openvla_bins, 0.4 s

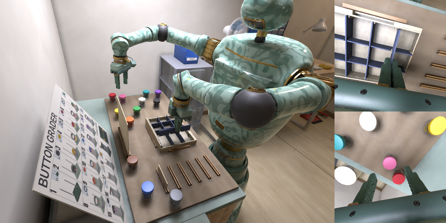R -242 -147 949, -9 83 55, -37 48 -79, 58. L 43 70 756, -8 83 55, 39 53 -75, 2. Base. Camera 552, 9 -83 -55

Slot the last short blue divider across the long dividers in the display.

128 128 128 128 128 128 134 127 131 132 128 128 128 9 128 128 128
